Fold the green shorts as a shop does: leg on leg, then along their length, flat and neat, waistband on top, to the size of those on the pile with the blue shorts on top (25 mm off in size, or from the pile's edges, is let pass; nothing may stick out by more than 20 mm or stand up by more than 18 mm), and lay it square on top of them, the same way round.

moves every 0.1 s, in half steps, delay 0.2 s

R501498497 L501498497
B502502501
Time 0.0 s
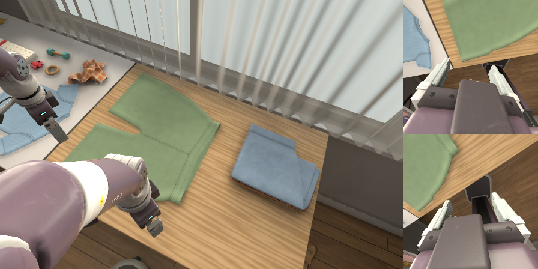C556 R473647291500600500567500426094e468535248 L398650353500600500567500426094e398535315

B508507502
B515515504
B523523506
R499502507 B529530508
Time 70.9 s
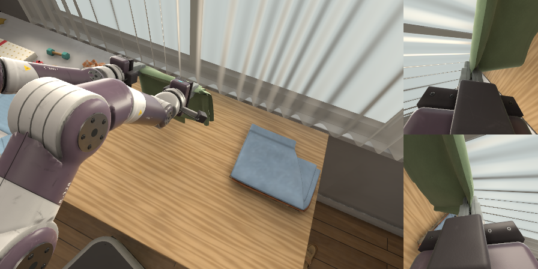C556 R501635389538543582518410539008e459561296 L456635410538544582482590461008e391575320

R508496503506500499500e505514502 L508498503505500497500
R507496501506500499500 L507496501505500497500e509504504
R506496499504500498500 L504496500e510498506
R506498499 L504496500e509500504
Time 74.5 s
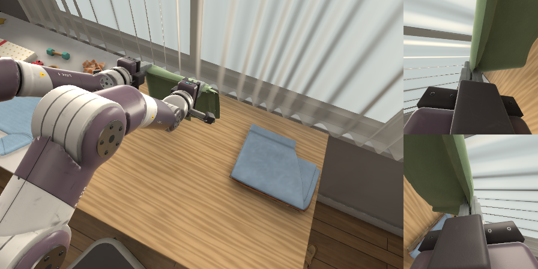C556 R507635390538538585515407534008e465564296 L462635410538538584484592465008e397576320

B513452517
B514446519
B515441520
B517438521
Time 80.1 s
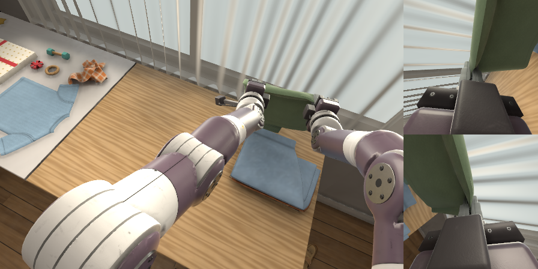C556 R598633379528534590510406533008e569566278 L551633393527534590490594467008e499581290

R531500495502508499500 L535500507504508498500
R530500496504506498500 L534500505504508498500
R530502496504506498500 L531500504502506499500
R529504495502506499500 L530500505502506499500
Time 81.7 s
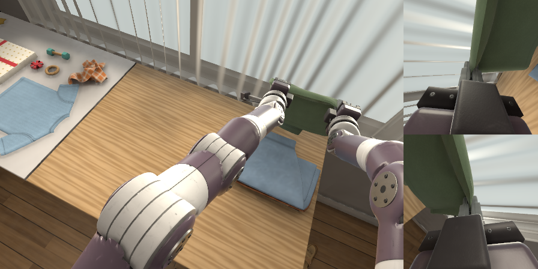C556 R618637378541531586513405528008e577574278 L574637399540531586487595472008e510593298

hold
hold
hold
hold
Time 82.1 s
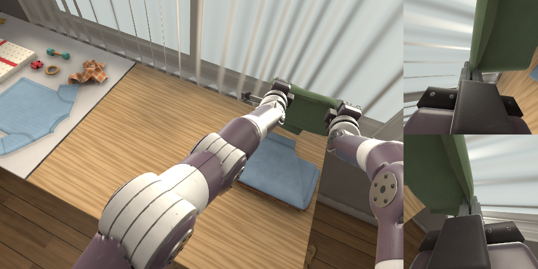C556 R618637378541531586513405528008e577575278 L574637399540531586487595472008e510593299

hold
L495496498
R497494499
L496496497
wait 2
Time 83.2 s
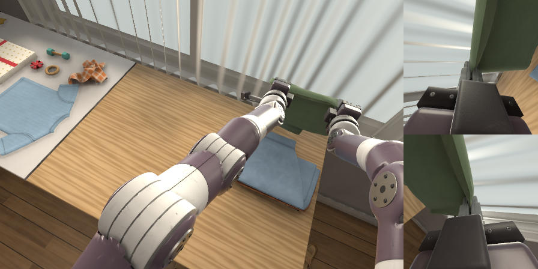C556 R618637378541531586513405528008e577575278 L574637399540531586487595472008e510593299

R498518496 L497518495
R497516495 L497516495e504510507
R496516493 L496516496
R496516493 L496516496
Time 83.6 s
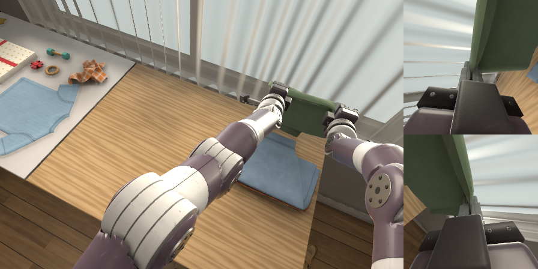C556 R619641378541531586513405528008e577578279 L574641399541531586487595472008e510597298

R497518495 L495518494
R497516495 L496516493
R496518493 L496516493
R495516491 L494516492e501508502
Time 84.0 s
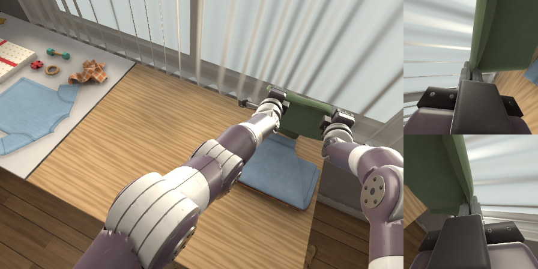C556 R618645378541531586513405528008e578581279 L574645399541531586487595472008e510599299

R494516487 L492516488
R492516484500500500500 L492516484500500500500
R493518481498500501500 L490518480
R493516481 L491514482500500500500
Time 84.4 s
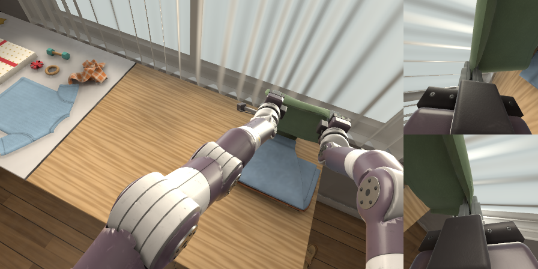C556 R617650376541531586513405528008e577583280 L573650397541531586487595472008e510601298

R491516482 L491514482498500501500
R491514482500500500500 L491516482
R492514484 L491516482
R493514481498500501500 L491512482
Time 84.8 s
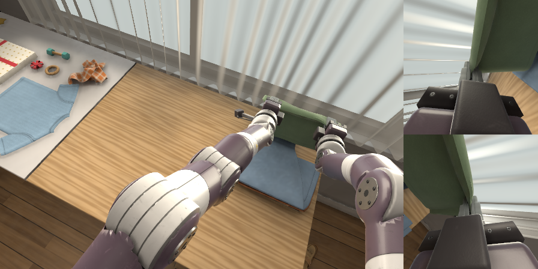C556 R616654373541532586514405529008e577584280 L571654394541532585486595471008e509602297

R493514481 L491512482500500500500e502498499
R491512482e500504500 L491514482498500501500e503492501
R491514482e498510501 L491514482e502494499
R491514482500502500500 L490514480
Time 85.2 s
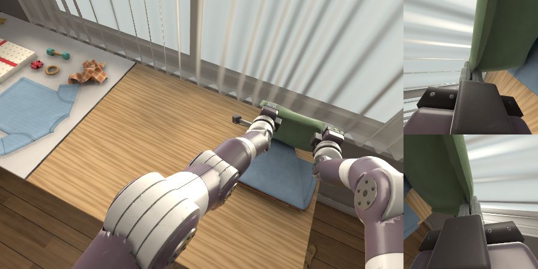C556 R614658369540533585514406530008e577584280 L570658391541532585486595471008e509602295

R494510483 L491510482
R495504487500500500500 L492504488
R497500495 L496500496
hold
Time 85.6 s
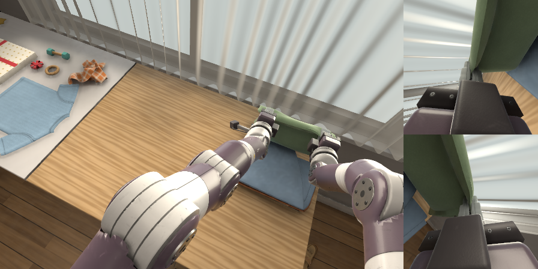C556 R613661366541534585515406530008e577584280 L568661387541533585485594470008e508601294

hold
hold
hold
hold
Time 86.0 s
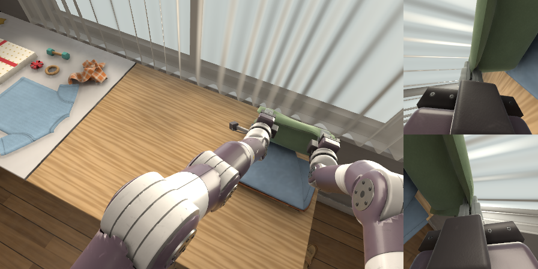C556 R613661366540534585515406530008e577584280 L568661387541533585485594470008e508601294

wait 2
R498500492500500500500 L496502493500498500500
R495504487 L494506487498498501500
R494506483500500500500 L492508484
R492506484 L492506484
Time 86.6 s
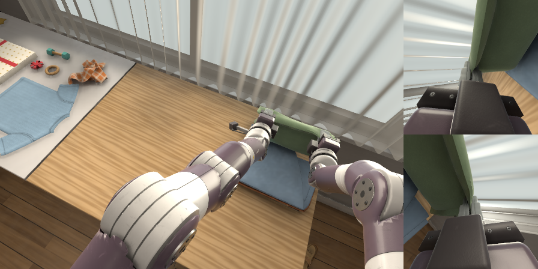C556 R612662365540534585515406531008e577584280 L568662386541534585485594470008e508601294

R493508486 L492508484
R494508483 L492508484
R494508483 L492508484
R494508483 L491508482
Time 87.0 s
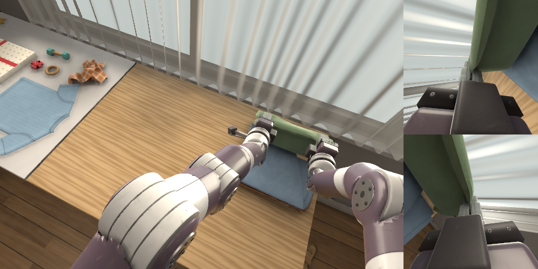C556 R611664362540534585515406531008e577584280 L567664383540535585485594469008e508601292

R493510481 L491510482
R492510479 L491510482
R490512480 L490512480
R490512480 L492512479
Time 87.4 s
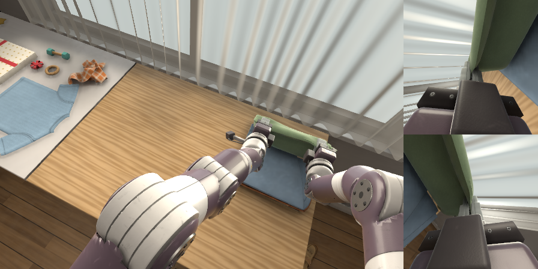C556 R610666359540534585515406531008e576585280 L565666380540534585485594469008e508601291

R492514479 L492512479
R491514478 L489514479
R491514478 L488516477
R490516476 L488516477
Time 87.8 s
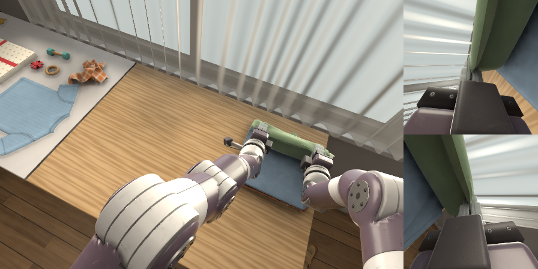C556 R608670355540534585515406531008e576586280 L564670376540535585485594469008e507601289

R489518474 L488516477
R488518477 L488518477
R488516477 L487518475
R490516476 L487518475
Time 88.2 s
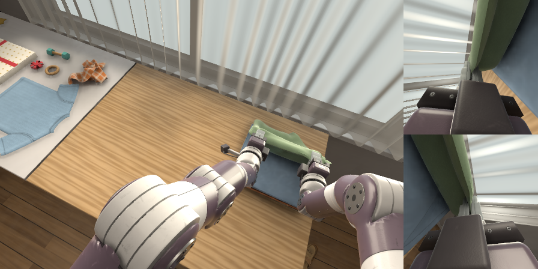C556 R606674350540534585515406531008e576589280 L561674371540535585485594469008e506603287

R489518474 L490518476
R489518474 L490516476
R490518476 L488518477
R490518476 L488516477
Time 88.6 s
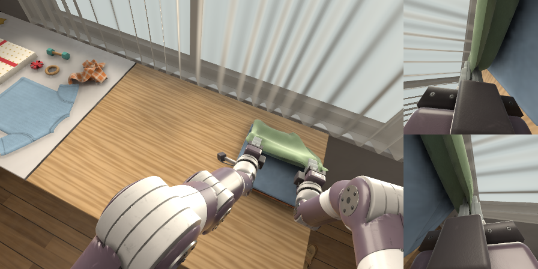C556 R604678345540534585515406531008e575591280 L559678366540534585485594469008e506604285

R489514479 L488516477
R489514479 L489514479
R491514478 L489514479
R491514478 L490512480
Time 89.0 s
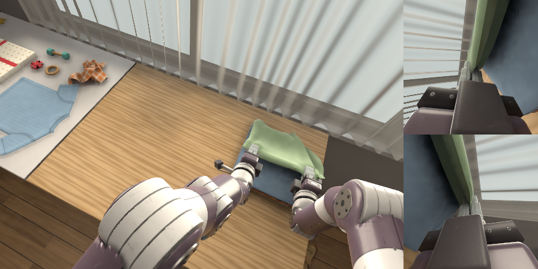C556 R601682341540534585515406531008e574595280 L557682361540535585485594469008e505606283

R492512479 L493512481
R493510481 L491512482
R491510482 L490510480
R491512482 L490510480
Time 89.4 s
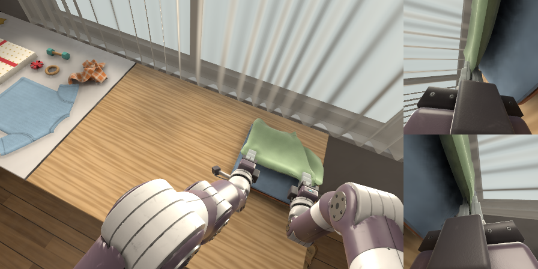C556 R600685337540534585515406531008e574598280 L555685358540535585485594469008e505608282

R493510481 L491510482
R493510481 L492510484e495512489
R491510482 L491510482e492514488
R492508484 L491510482e492512488
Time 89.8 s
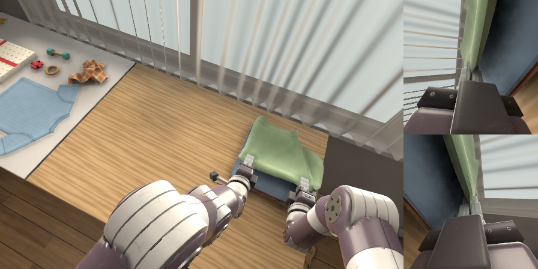C556 R598688333540534585515406531008e573600279 L554688354540535585485594469008e505609280

R492508484 L492508484
R492508484 L492508484
R493508486 L492508484
R495508485 L492508484
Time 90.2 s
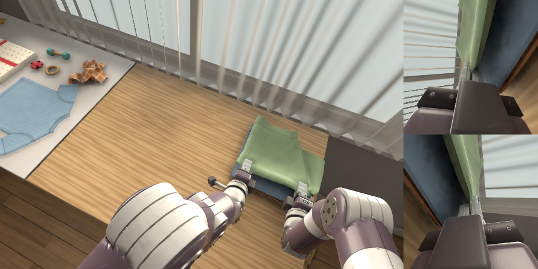C556 R596691330540534585515406531008e572603279 L552691351540535585485594469008e504611278

R495508485 L493506486
R493506486 L494506487
R495502491 L495504491
R497500495
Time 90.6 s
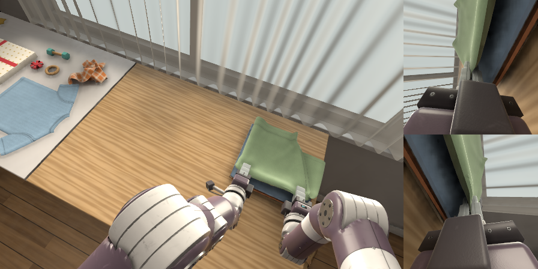C556 R595693327540534585515406531008e572605279 L551693348540534585485594469008e503612276

hold
hold
hold
hold
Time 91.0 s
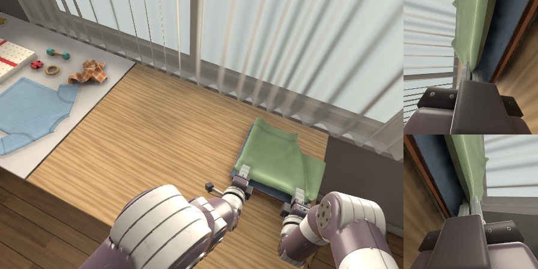C556 R595694326540534585515406531008e571606279 L551694347540535585485594469008e503613276

hold
hold
L499498498
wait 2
R498498496 L496498497
R496500493498500501500 L495498494
R495502489 L491500491498500501500
R492502488498500501500 L490500489
R492502488496500502500 L490502489498500501500
R493500490 L493502490498500501500
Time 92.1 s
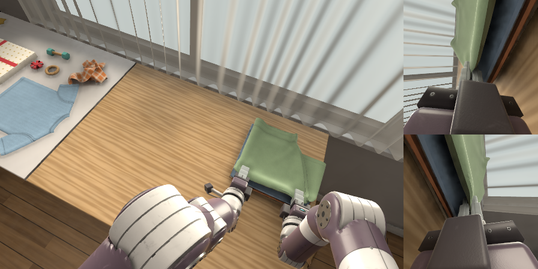C556 R594694325540535585515406532008e571606279 L550694346540535584485593468008e503612276

R495500489 L493502490
R495500491498500501500 L494500492498500501500
L495500494
hold
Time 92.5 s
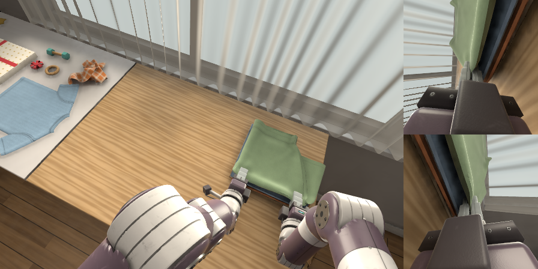C556 R593695323540537584516407533008e570605279 L548695344540536584484593467008e503612275

R499498498
hold
R499498498500500500514 L496498497498498501514
R500494500500500500508 L497496499498498501508
R501492502499500498516 L496498497498500501504
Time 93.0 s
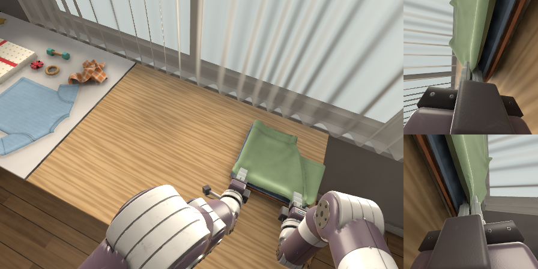C556 R593695323539538584516407534008e570605279 L548695344540537584484593466009e503611275

R499490503 L501492502
R499490503502500499516 L498496501498500501509
R501490502 L500492504
R501490502 L499494503
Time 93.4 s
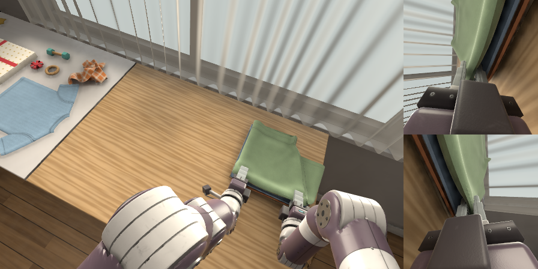C556 R593693323540538584516407534016e570604279 L548693344540537584484593466031e503610275

R497492499 L500496500
R496496496498500501500 L498498496
R495498491 L495498491498500501500
R495498487498500501500 L493498486496500502500
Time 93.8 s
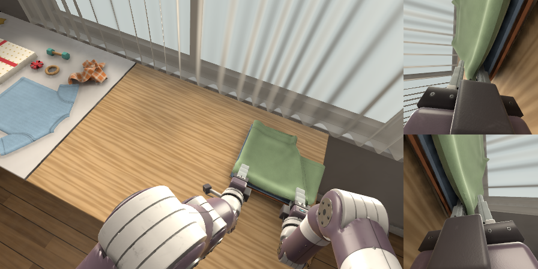C556 R593692323540537584516407534032e570603279 L548692344539538584484592465032e503608275

R492498484496502502500 L492498484496500502500
R492496484495502503500 L492498484495500503500
R492496484495500503500 L491498482493500504500e504482500
R491498482493500504500e501488511 L490498480493500504500e509476504
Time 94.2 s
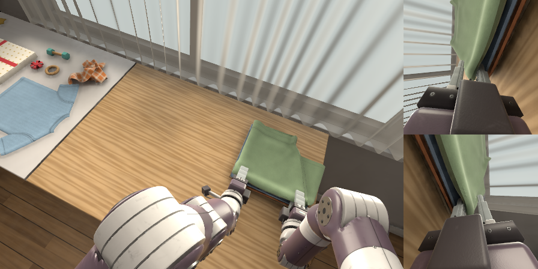C556 R592692321540540583517408536032e570602279 L547692342539540583483591464032e502607274

R490498480491500505500 L493496481492500502500
R489498479490500503500 L493496481490500503500
R490494480488500504500 L491494482489500505500
R492496479489500505500 L490496480487500506500
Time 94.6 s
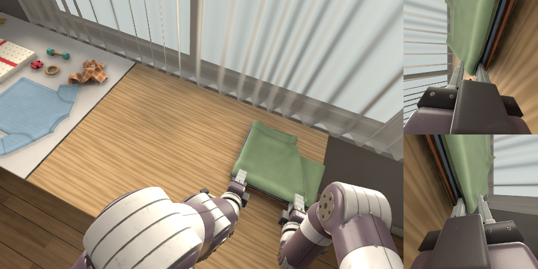C556 R590692317538546580520411541032e569599281 L545692338538546580480589458032e503602274

R493494481489500505500 L492494479487500506500
R493496481487500506500 L493494481489500505500
R492494484487500506500 L492496484489500505500
R492494484489500505500 L492496484489500505500
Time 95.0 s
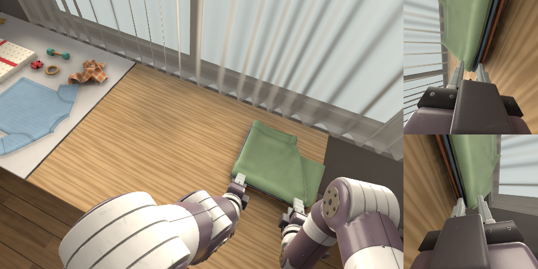C556 R588691313537554576523416549032e569594281 L543691334536555576476584450032e503596273

R493496486491500505500 L493496486488500504500
R494496487490500503500 L494496487490500503500
R495496489492500502500 L495496489493500504500
R496496493495500503500 L496496493495500503500
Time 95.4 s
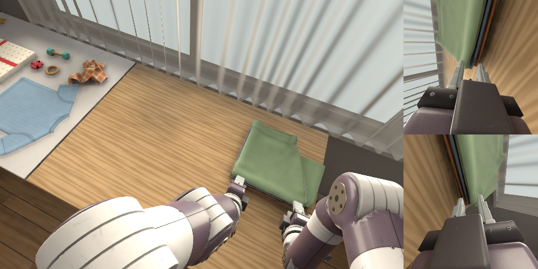C556 R587691310534561571526421555032e569589281 L542691331534562571474578444032e502592273

R498498496
L499498498
hold
hold
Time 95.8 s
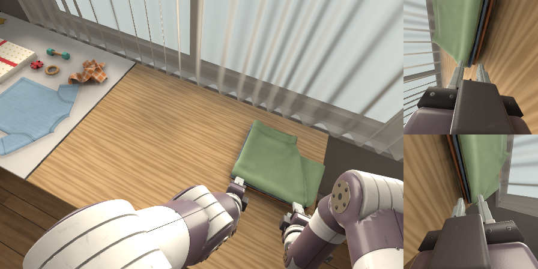C556 R586690309533564569527423558032e569586281 L541691330533565569473576441032e502589273

hold
hold
hold
R500500500
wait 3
R499494498498498501500 L499496498499498503500
R497490499496496504500 L499492498498496505500
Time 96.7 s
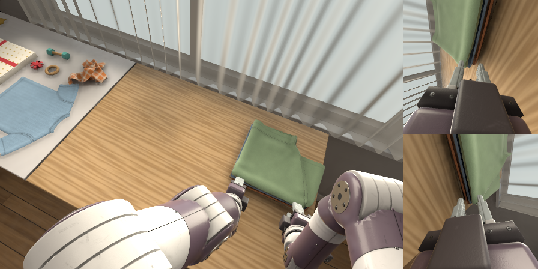C556 R586691309533564569528423558032e569587281 L541691330533565569473576441032e502589273

R497490499496496504500 L499490498496496506500
R496488497494498505500 L499488498497498508500
R497486499494500505500 L497486499496498509500
R497486499492500506500 L497486499494498510500
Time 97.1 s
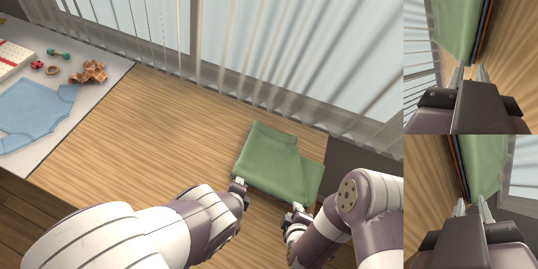C556 R586690309531567568528425560032e570584280 L541690330529567568471574440032e503587273

R496486500491498509500 L498486501492496511500
R496484502491498509500 L500484500492496511500
R497484504490498507500 L500484500489498510500
R496482504488498508500 L498482501488498511500
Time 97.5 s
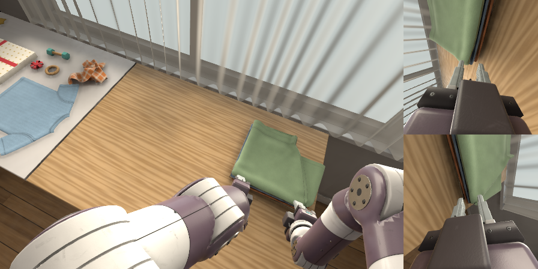C556 R585687309526572564531430565032e572577279 L541687330523572566467570436032e505583274

R493482504488498511500 L497482504488496511500
R496480504488498511500 L500482504488496511500
R497482508487498509500 L500482504488498511500
R497482508485498510500 L501482506485498510500
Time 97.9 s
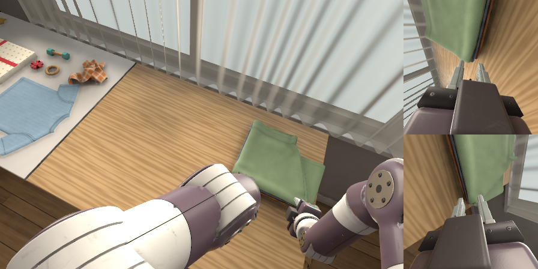C556 R585684310521578559535438570032e573570277 L541683330516578560464561430032e508576276

R496482511484498508500 L500482509483498506500
R495482512483500506500 L500482509484500504500
R494482514482500505500 L501482511483500502500
R495482516482500505500 L502482513481500503500
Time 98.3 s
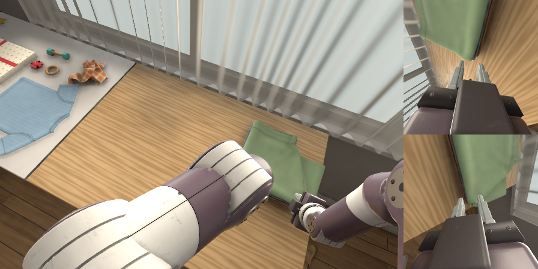C556 R584680312514585550538449577032e573562275 L541680332509585551461550423032e512569281

R496484515483500506500 L505484513481500503500
R498484519483500506500 L505486515483500502500
R498486519482500505500 L505484520484500504500
R496486520484500504500 L505484522486500503500
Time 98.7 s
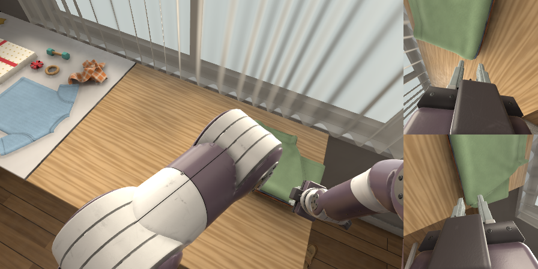C556 R583677316510592539540460583032e571558274 L542677335507592539460539417032e514563289

R496488522484500504500 L503486523486500503500
R496488522484500504500 L505486522485500501500
R496488522485500505500 L507488519485500501500
R497492521487500505500 L509490518485500501500
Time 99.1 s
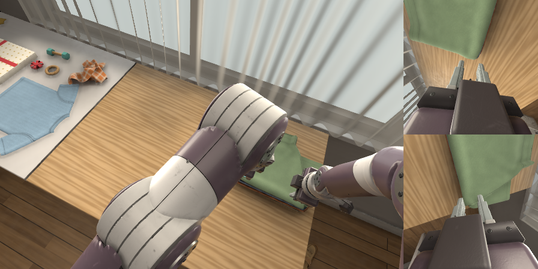C556 R583674320507596527541473587032e570557274 L543674339504596528459527413032e515560296

R498492523487500505500 L507492519485500501500
R497494521486500503500 L506492517486500503500
R497494521487500502500 L505492518487500502500
R499494521490500503500 L505494518487500502500
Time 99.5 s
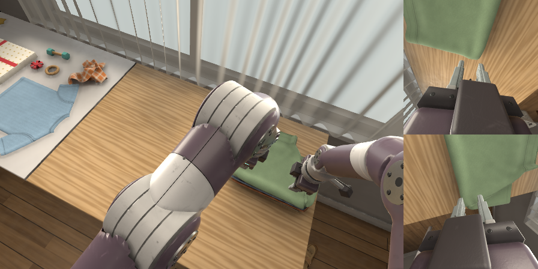C556 R583672325504599516542484590032e570560276 L544673343503599516459516410032e514563299

R499494521490500503500 L506496517489500501500
R498496519490500503500 L505496515492500502500
R498496514492500502500 L502496513492500502500
R499496512494500501500 L504496512492500502500
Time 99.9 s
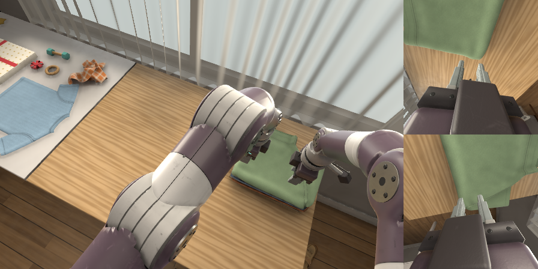C556 R583671330501600507542493591032e570566278 L546671348501600507459507409032e513568303

R498496510494500501500 L503496510494500501500
R497498508 L501496506496500500500
R498498505498500501500
hold
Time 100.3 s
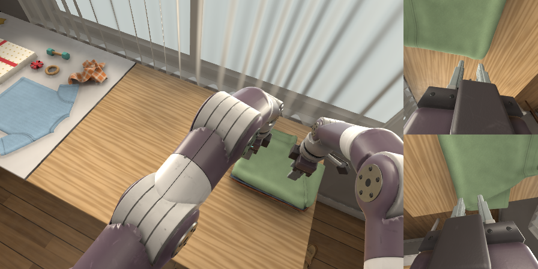C556 R582671334500600501542499591032e570571280 L547671350500600501459501409032e513573305

L499498498
hold
hold
B506500500
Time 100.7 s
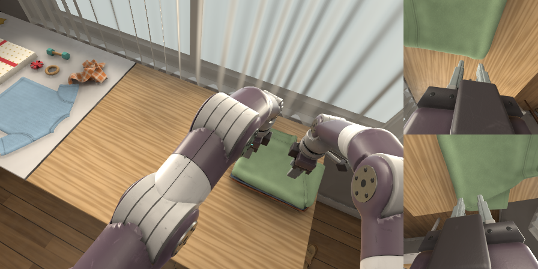C556 R582671335500600500542500591032e569572280 L547671351500600500458500409032e513574305

B517500500
B529499500
R503504505 B538499500
B546499501
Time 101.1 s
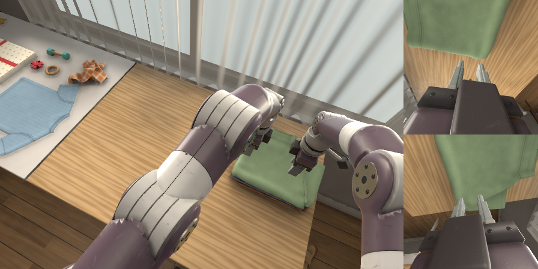C556 R584670338500600500542500591032e571573283 L548670354500600500458500409032e514575308

B551499501
B553499500
B550499500
B546499501
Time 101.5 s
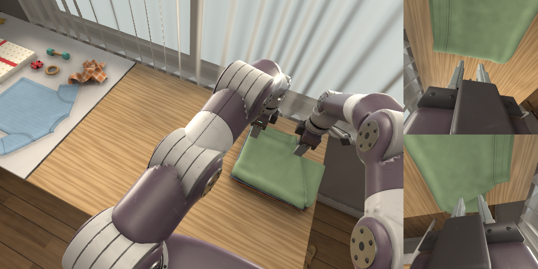C556 R593671358500600500542500591032e579573300 L557671374500600500459500409032e522575325

B539499501
B530499500
B518499500
hold
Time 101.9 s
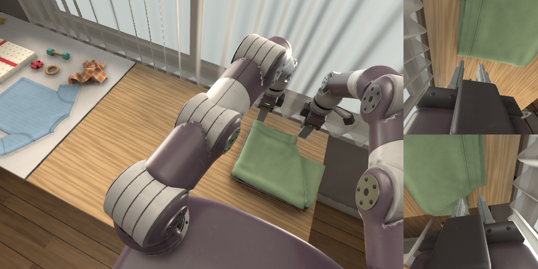C556 R600671375500600500542501591032e587572318 L565671391500600500459500409032e530574343

hold
hold
hold
hold
